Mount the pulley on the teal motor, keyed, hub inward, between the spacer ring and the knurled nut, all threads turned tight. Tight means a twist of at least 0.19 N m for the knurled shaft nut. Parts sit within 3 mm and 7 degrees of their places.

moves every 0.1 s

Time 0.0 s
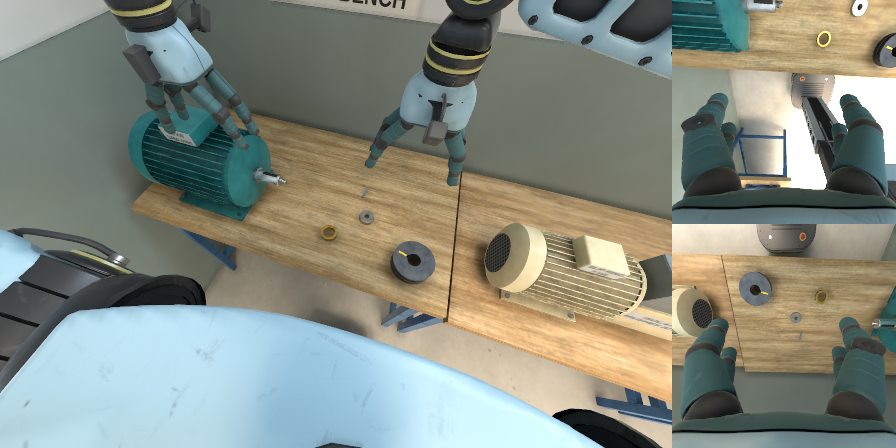C560 R534566319500600500404500528112t519434631i519566631m481566631r481434631e596523276 L451559330500600500596500472112t519566631i519434631m481434631r481566631e394514280 E517560

R501500498 L501499498
B501502499
B503508497
B505517495
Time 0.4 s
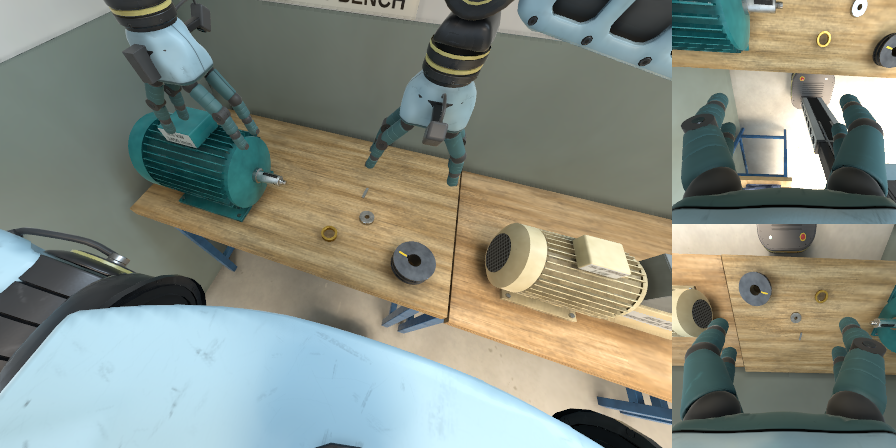C560 R534566319500600500404500528112t519434631i519566631m481566631r481434631e596523277 L451558330500600500596500472112t519566631i519434631m481434631r481566631e394514280 E517560

B508526493
B511534490
B514541487
B516547486
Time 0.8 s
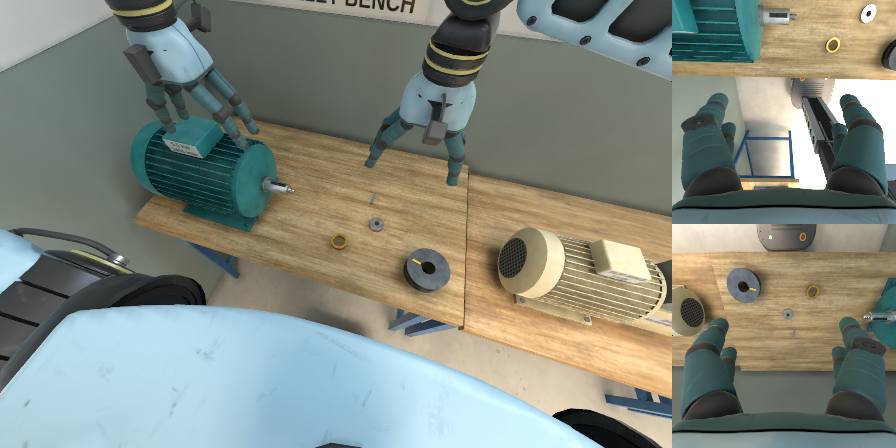C560 R534566319500600500404500528112t519434631i519566631m481566631r481434631e598523276 L451559330500600500596500472112t519566631i519434631m481434631r481566631e396514278 E517560

R499499500 B518552484
B519556483
B520559482
B521561482
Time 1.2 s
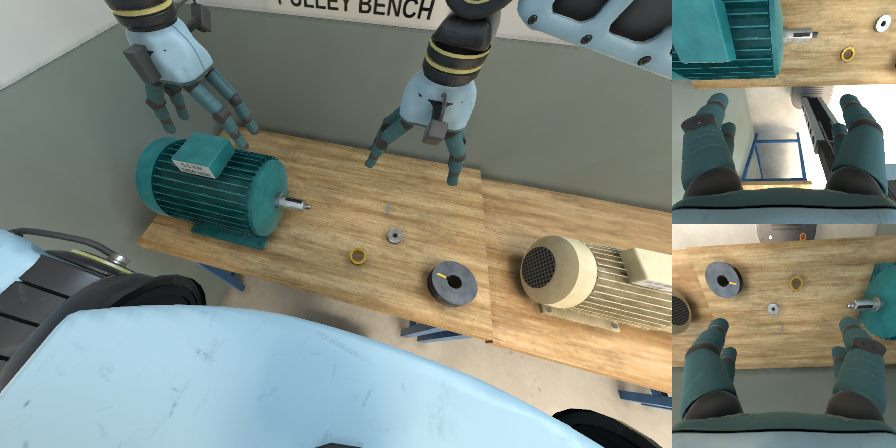C560 R534566319500600500404500528112t519434631i519566631m481566631r481434631e598523275 L451559330500600500596500472112t519566631i519434631m481434631r481566631e397514277 E517560

L499500499 B521561481
B520560481
B520558482
B519555484
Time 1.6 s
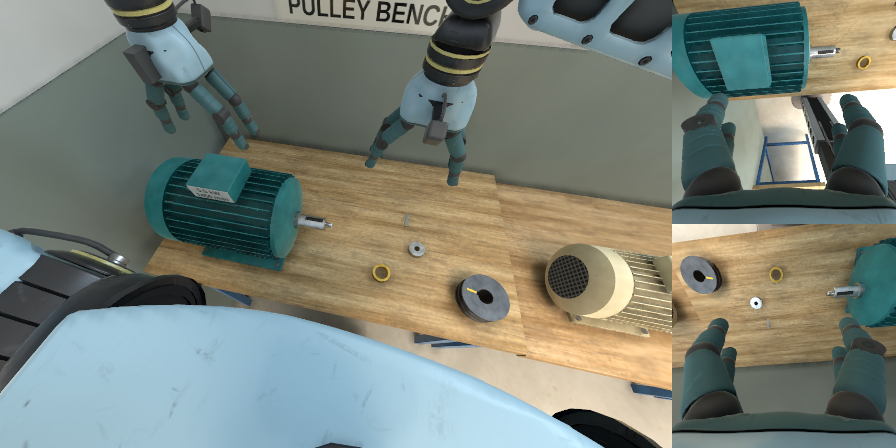C560 R534566319500600500404500528112t519434631i519566631m481566631r481434631e599523275 L451559330500600500596500472112t519566631i519434631m481434631r481566631e397514277 E517560

B517551485
B515545486
B513538488
B510531491
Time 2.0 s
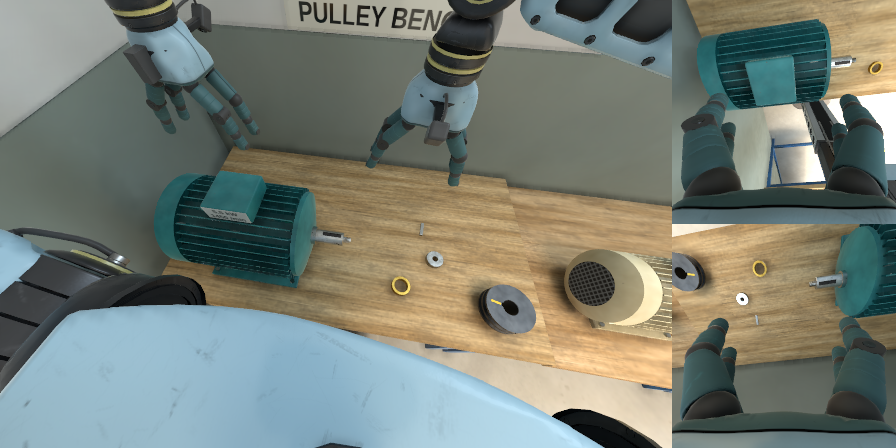C560 R534566319500600500404500528112t519434631i519566631m481566631r481434631e599523275 L452559330500600500596500472112t519566631i519434631m481434631r481566631e397513278 E517560

B507523493
B505515495
hold
hold
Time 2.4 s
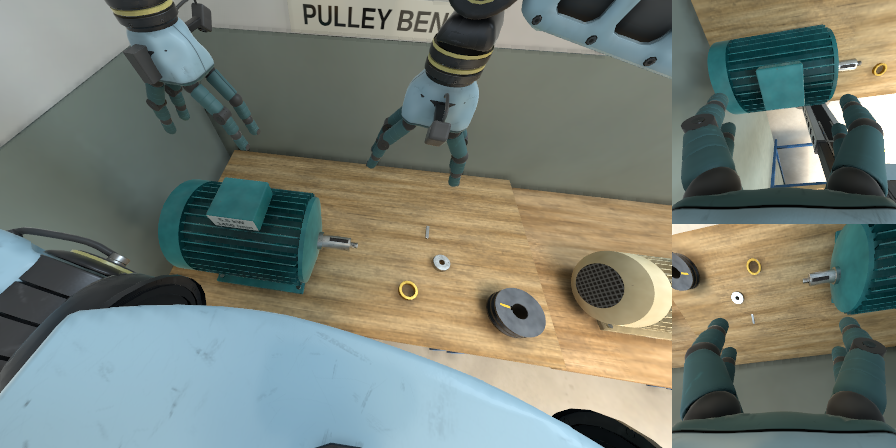C560 R534566319500600500404500528112t519434631i519566631m481566631r481434631e598523275 L452559330500600500596500472112t519566631i519434631m481434631r481566631e395513279 E517560

hold
hold
hold
hold
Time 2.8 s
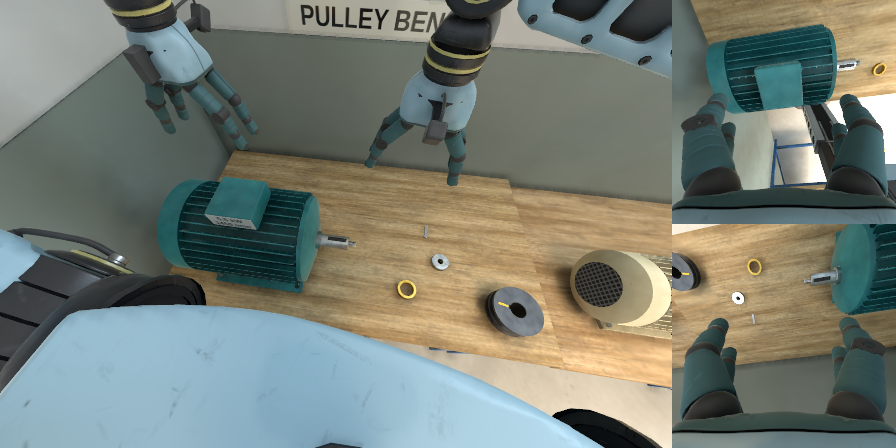C560 R534566319500600500404500528112t519434631i519566631m481566631r481434631e596523277 L451559330500600500596500472112t519566631i519434631m481434631r481566631e394514280 E517560

hold
hold
hold
hold
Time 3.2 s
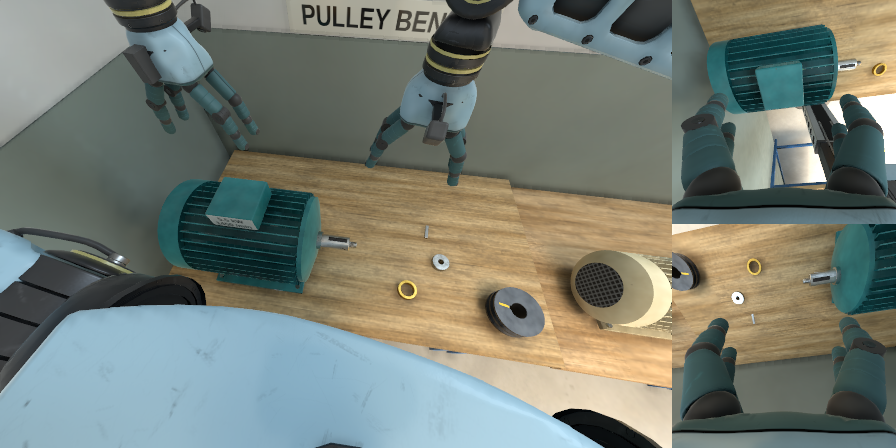C560 R534566319500600500404500528112t519434631i519566631m481566631r481434631e596523276 L451559330500600500596500472112t519566631i519434631m481434631r481566631e394514280 E517560

hold
hold
E498500
E481497
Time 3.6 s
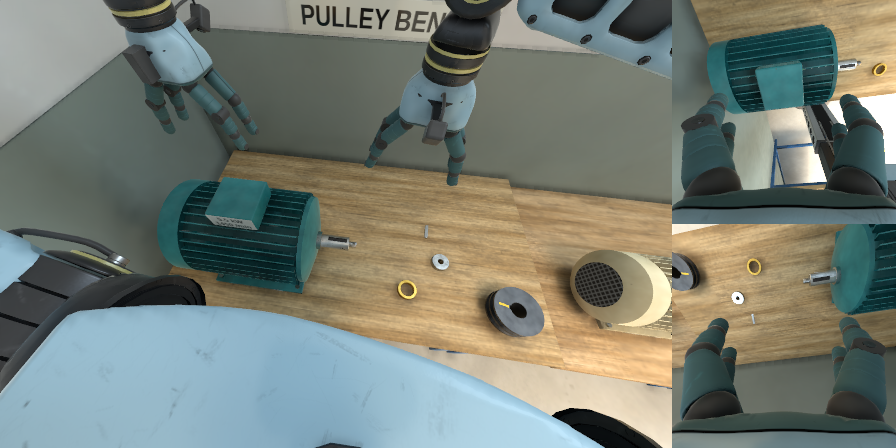C560 R533566319500600500404500527112t519434631i519566631m481566631r481434631e596523277 L451559330500600500596500473112t519566631i519434631m481434631r481566631e394514279 E517560

E451492
E419486
E399483
E399483
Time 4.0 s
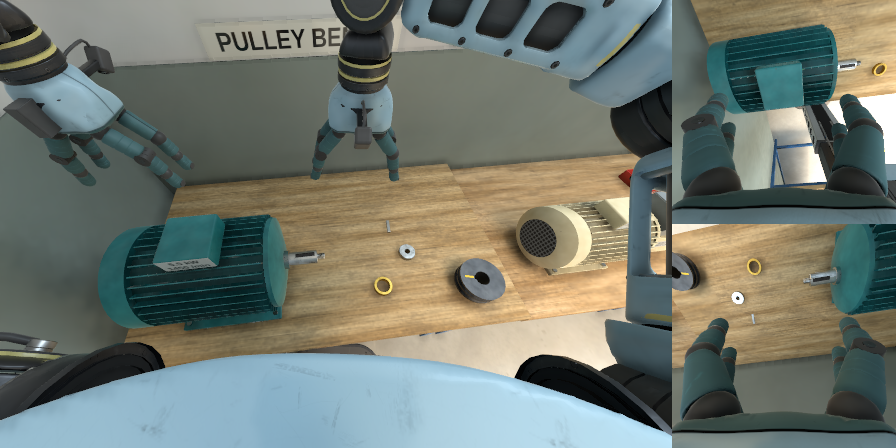C557 R505567324500600500400500496112t519434631i519566631m481566631r481434631e578524303 L424560308500600500600500504112t519566631i519434631m481434631r481566631e386515242 E498557

E421487
hold
hold
hold
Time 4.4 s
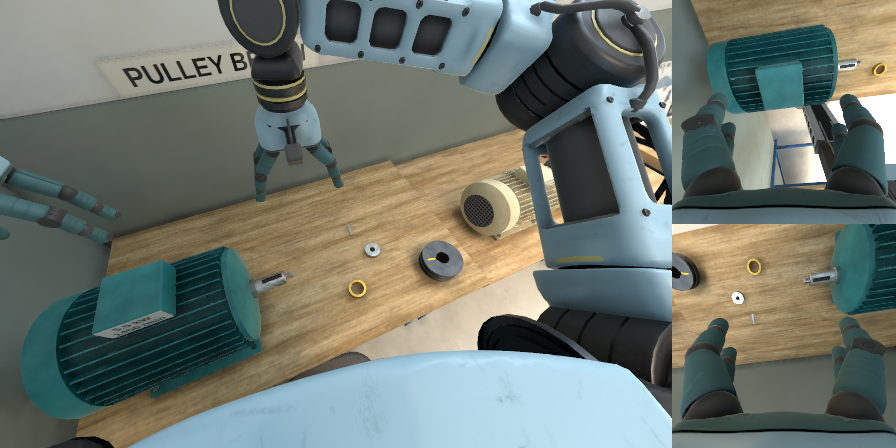C555 R486568321500600500403500474112t519434631i519566631m481566631r481434631e562524316 L410560288500600500597500526112t519566631i519434631m481434631r481566631e387515216 E486555

hold
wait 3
R502500499
R503505500
R505514503499498501500e503514505
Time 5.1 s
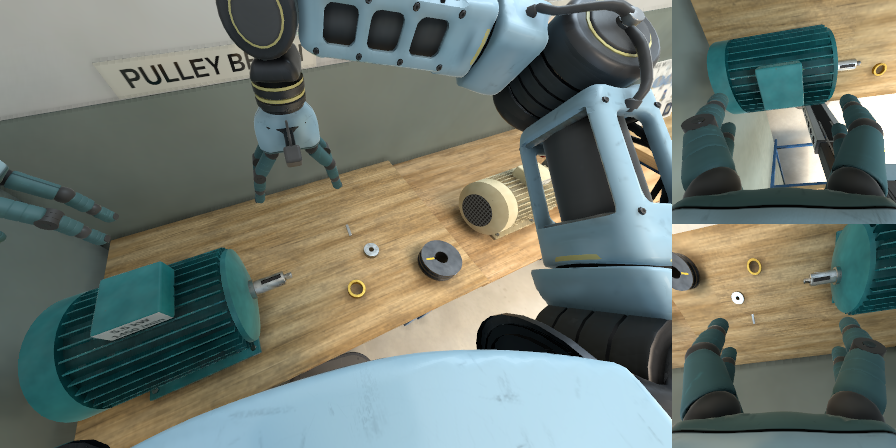C555 R486569321500600500403500474112t519434631i519566631m481566631r481434631e562524317 L410560288500600500597500526112t519566631i519434631m481434631r481566631e387515215 E486555

R507527505499497501500e506527509
R510540507498496501500e510539511
R513551508498495502500e514549510
R517561506498495502500e519558507
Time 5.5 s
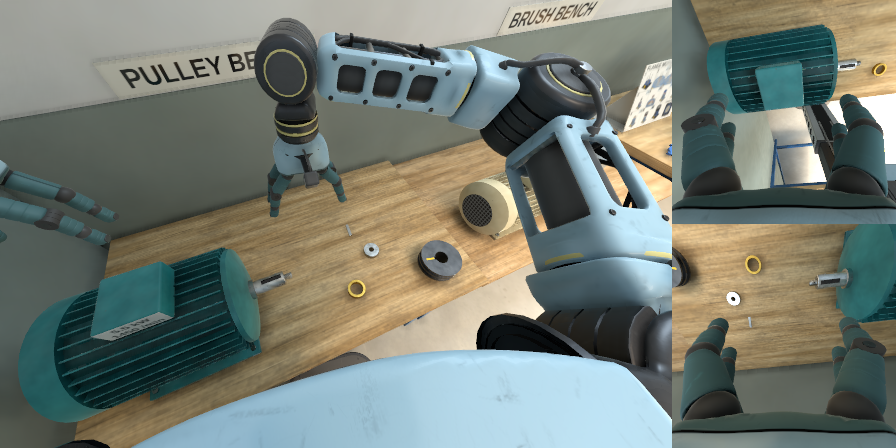C555 R489583324498600497405498469112t519434631i519566631m481566631r481434631e565536320 L410560288500600500597500526112t519566631i519434631m481434631r481566631e387515215 E486555

R520569503499495502500e522567502 Le500502501
R524574498499496502500e524571496
R528577493500496502500e528573487
R531577487500497501500e531569479
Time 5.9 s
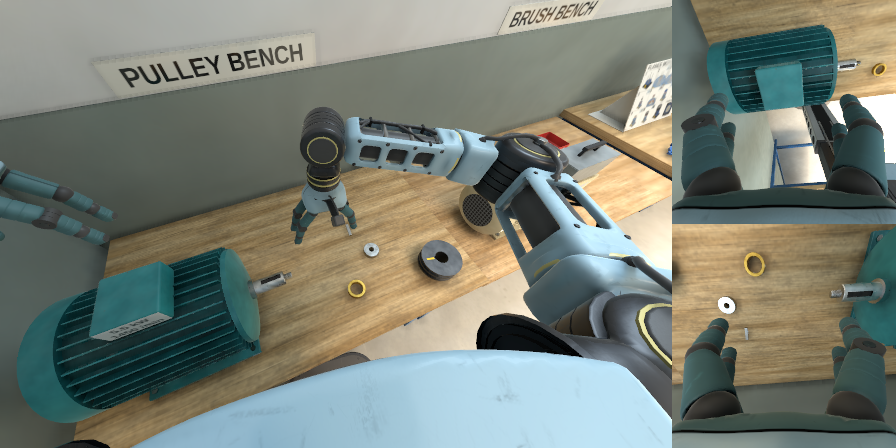C555 R497609324496600496407495464112t519434631i519566631m481566631r481434631e574560319 L410560288500600500597500526112t519566631i519434631m481434631r481566631e387516215 E486555

R534574482501497501500e532565471
R536567478502498500500e532557466
R536559476502498499500e531548463
R534550476502499497500e527537465
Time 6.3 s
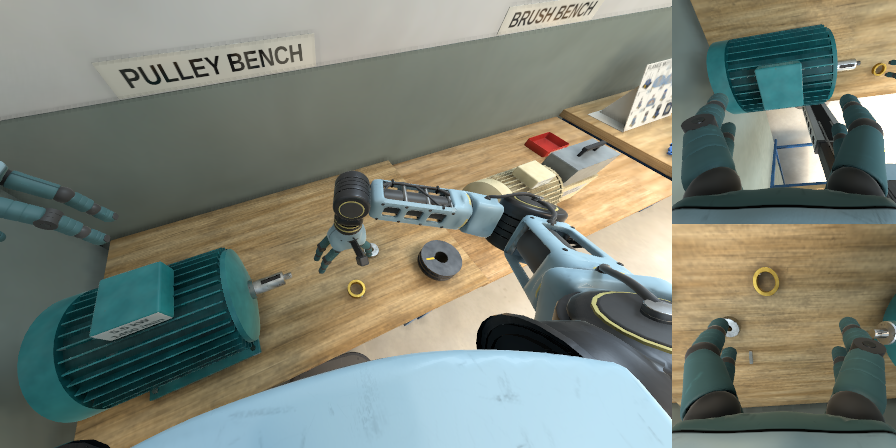C555 R509632317496600497408496461112t519434631i519566631m481566631r481434631e585581308 L409560288500600500597500526112t519566631i519434631m481434631r481566631e386516215 E486555

R531540477502499497500e523528468
R526530480502499497500e519520473
R519521485502499498500e514514479
R512512490e508508487
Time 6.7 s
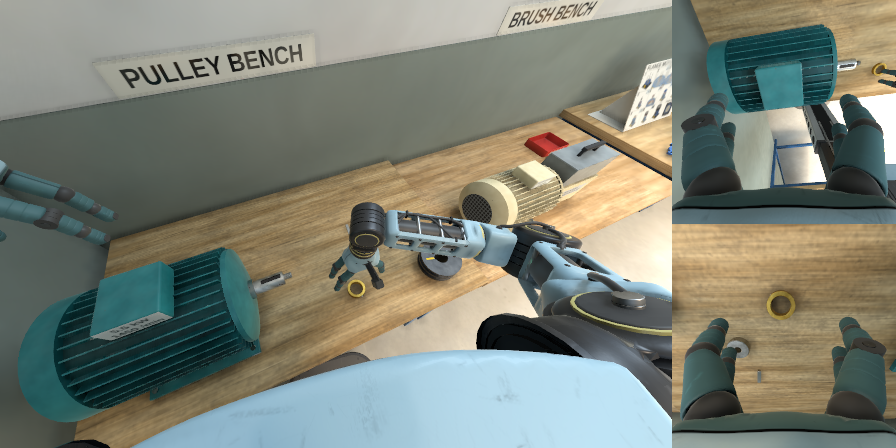C555 R518643311499600500408499460112t519434631i519566631m481566631r481434631e593589299 L409560288500600500597500526112t519566631i519434631m481434631r481566631e386515216 E486555

R506506495
hold
hold
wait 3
R501499498
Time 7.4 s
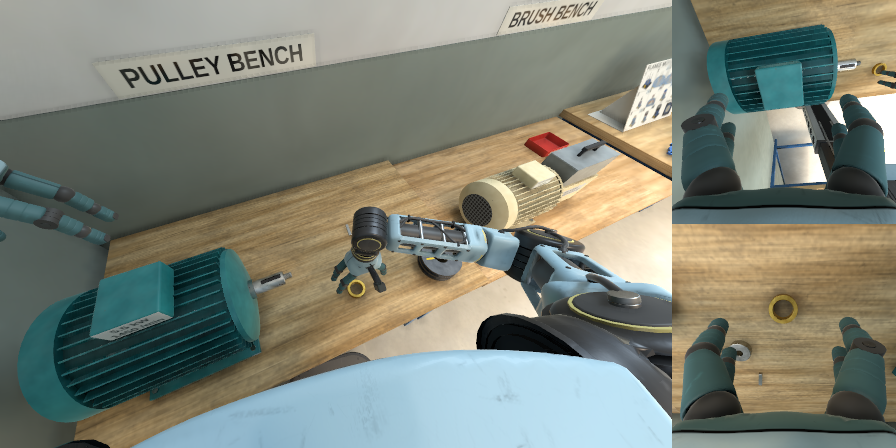C555 R519644310500600500408500460112t519434631i519566631m481566631r481434631e594590297 L409560288500600500597500526112t519566631i519434631m481434631r481566631e387515216 E486555

hold
hold
hold
R501511499t500507500i500493500m500493500r500507500
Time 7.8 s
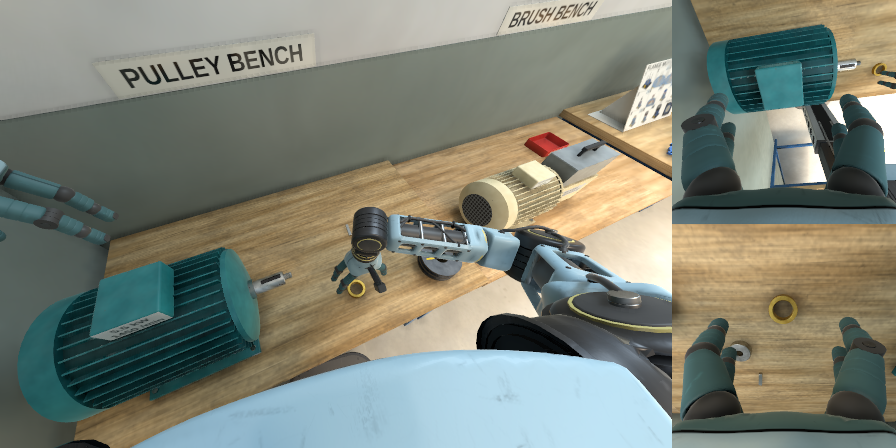C555 R519644310500600500408500460112t519434631i519566631m481566631r481434631e594590297 L409560288500600500597500526112t519566631i519434631m481434631r481566631e387515216 E486555

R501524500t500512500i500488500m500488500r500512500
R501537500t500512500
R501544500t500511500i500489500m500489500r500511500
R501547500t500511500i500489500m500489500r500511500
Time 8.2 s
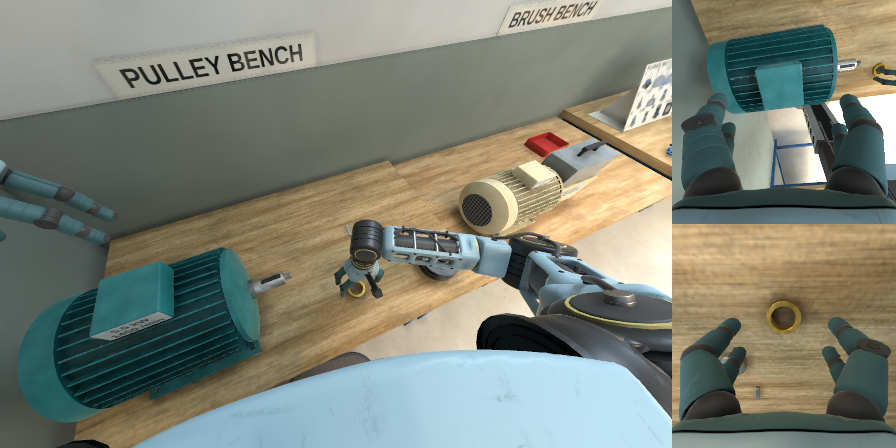C555 R519657311500600499408500460088t519449631i519553631m481553631r481447631e593593295 L409560288500600500597500526112t519566631i519434631m481434631r481566631e387515216 E486555

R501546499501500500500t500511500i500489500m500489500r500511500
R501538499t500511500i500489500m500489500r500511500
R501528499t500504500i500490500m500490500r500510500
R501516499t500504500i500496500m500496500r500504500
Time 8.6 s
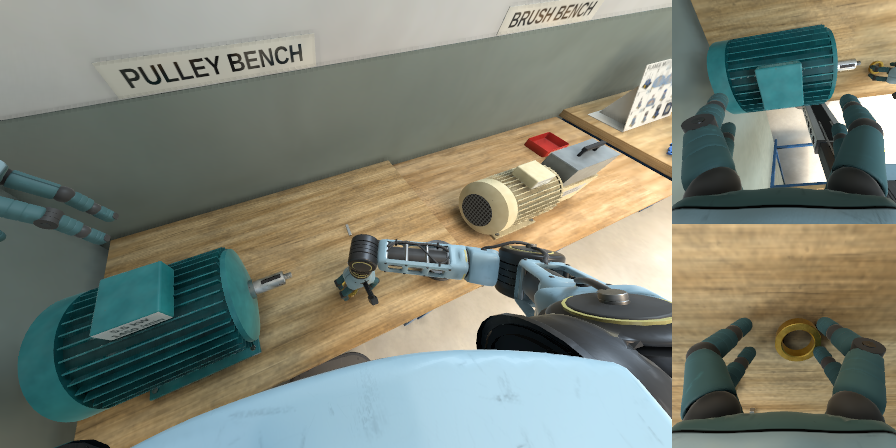C555 R518669311499600500408499460065t519459631i519541632m481543631r481459632e591596293 L409560288500600500597500526112t519566631i519434631m481434631r481566631e387515216 E486555

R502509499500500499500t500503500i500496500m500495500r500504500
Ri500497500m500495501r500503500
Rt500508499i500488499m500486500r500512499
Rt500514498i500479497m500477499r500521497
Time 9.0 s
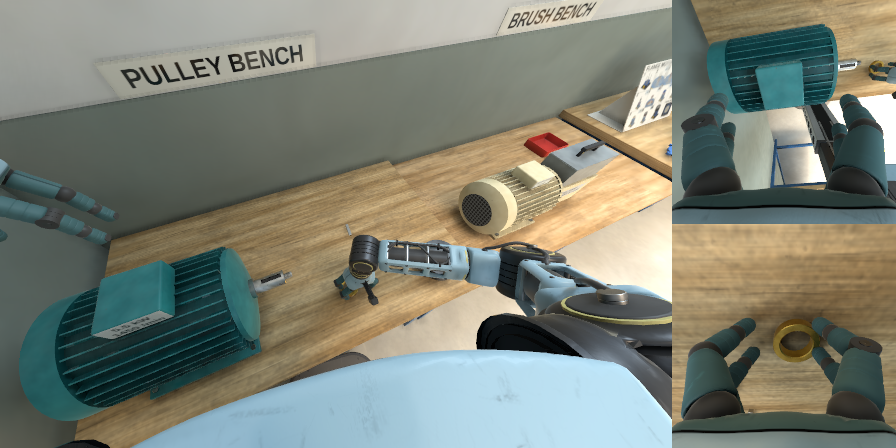C555 R518669311498600500408498460053t519465631i519534631m481540630r481466631e591597293 L409560288500600500597500526112t519566631i519434631m481434631r481566631e387515217 E486555

R504505499t500512498i500483497m500479499r500517497
R504495500t500495500i500507500m500499502r500493500
R506484500t500490501i500515501
R504472500i500515501m500503502
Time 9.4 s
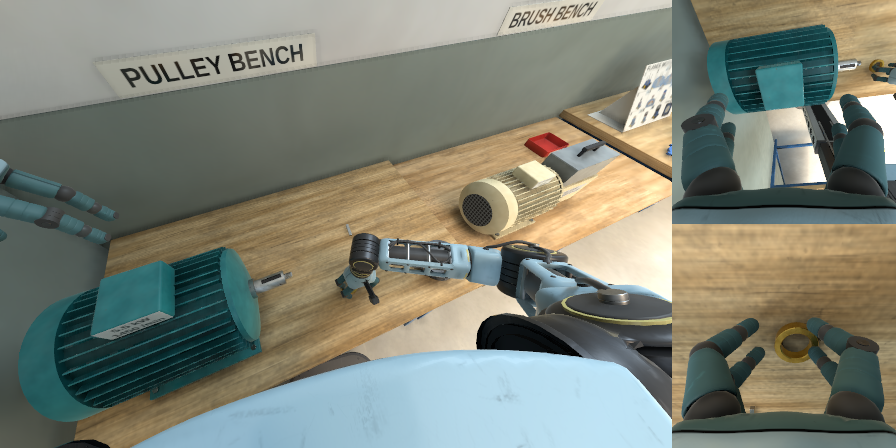C555 R519666311499600500408500460054t519465631i519535631m481537631r481467631e592596293 L410560288500600500597500526112t519566631i519434631m481434631r481566631e387515216 E486555

R502465499i500506500
R500466499
R500471499m500500499r500499500
R500482499m500500499
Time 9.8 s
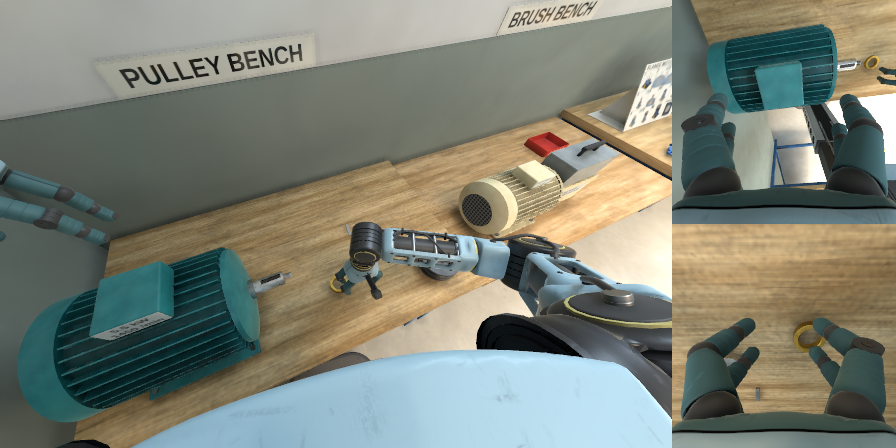C555 R519655311500600500408500460059t519463631i519538631m481538631r481463631e593593295 L409560288500600500597500526112t519566631i519434631m481434631r481566631e387515216 E486555

R501491500
hold
hold
hold
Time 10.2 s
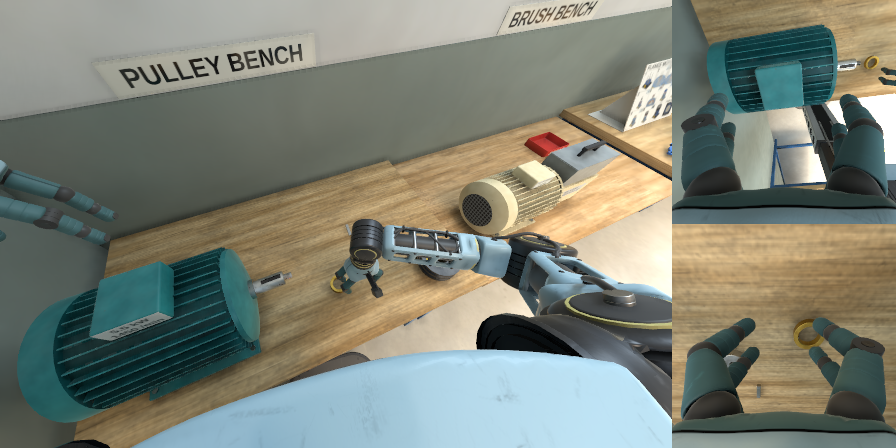C555 R519654311501600500408501460059t519463631i519538631m481538631r481463631e593593295 L409560288500600500597500526112t519566631i519434631m481434631r481566631e387515216 E486555

R492500501500494500500t500495500i500504500m500504500r500495500
R483500504500487501500
R474499507500480501500m500504500r500496500
R469499508500477501500
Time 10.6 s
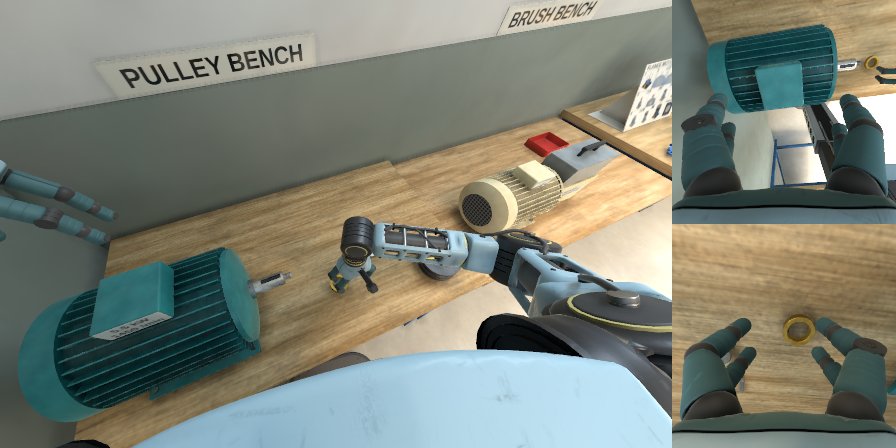C555 R512654313500600500416500446067t519458631i519541631m481541631r481459631e589594297 L409560288500600500597500526112t519566631i519434631m481434631r481566631e387515216 E486555

R472499507500479500500
R478499506500484500500
R488499503500491500500
R496500500500496501500
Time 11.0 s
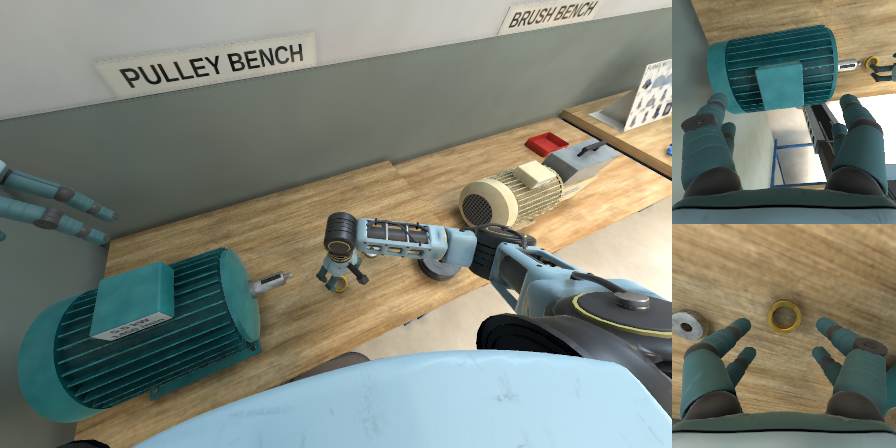C555 R505653314500600499427500432067t519458631i519541631m481542631r481458631e581594301 L410560288500600500597500526112t519566631i519434631m481434631r481566631e387515216 E486555

R500500499
hold
hold
R501510500501500500500t500504500i500496500m500496500r500504500
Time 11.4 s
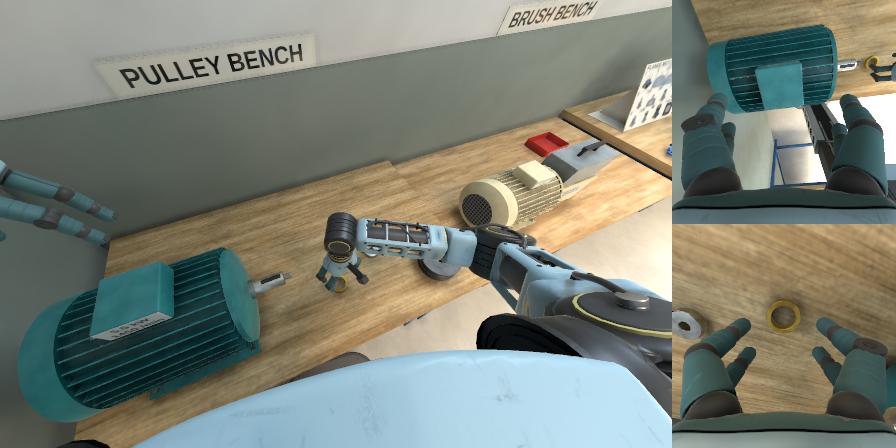C555 R505654314500600500427499431067t519458631i519541631m481542631r481458631e581594301 L409560288500600500597500526112t519566631i519434631m481434631r481566631e387515216 E486555

R501522500t500505500i500492500m500492500r500508500
R501533499t500504500i500497500m500496500r500504500
R501537499t500506500i500490500m500490500r500509500
R501533499t500501500i500501500m500501500r500499500
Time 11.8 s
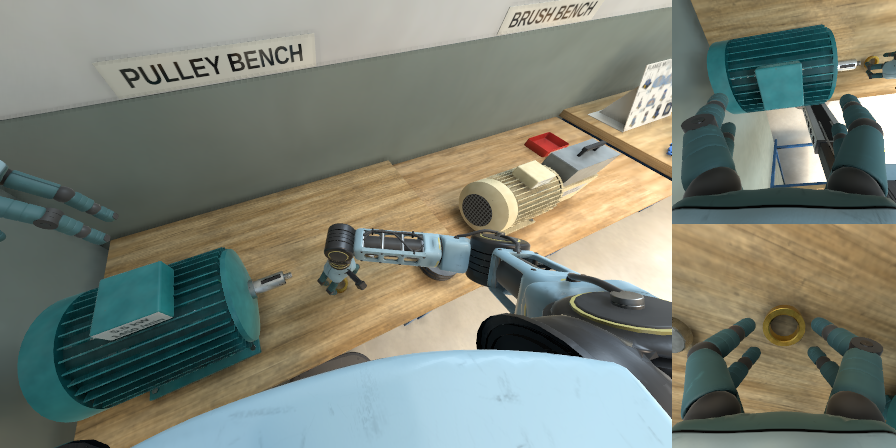C555 R505665315500600500427500431054t519464631i519534631m481534631r481465631e579597299 L409560288500600500597500526112t519566631i519434631m481434631r481566631e387515216 E486555

R501526499
R501515499t500498500
hold
hold
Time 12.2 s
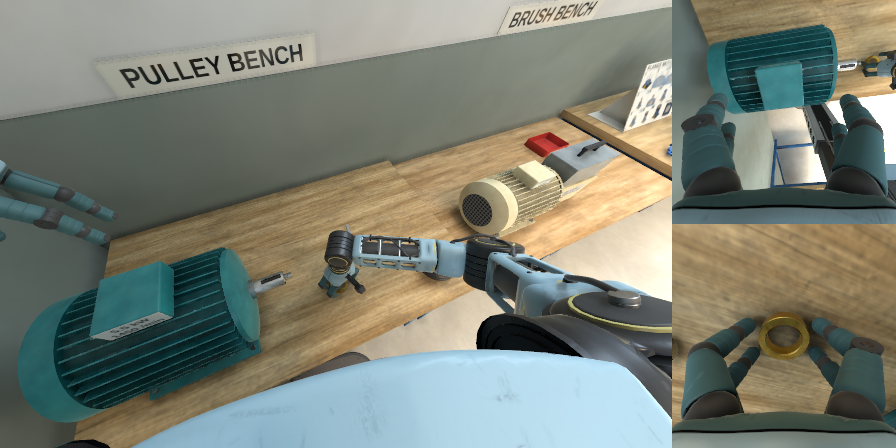C555 R505670314500600500427500431058t519463631i519537631m481537631r481463631e578599298 L409560288500600500597500526112t519566631i519434631m481434631r481566631e387515216 E486555

hold
Rt500506500i500494500m500494500r500506500
Rt500502500i500498500m500498500r500502500
Rt500507499i500490499m500490499r500510499
Rt500505500i500495500m500495500r500505500
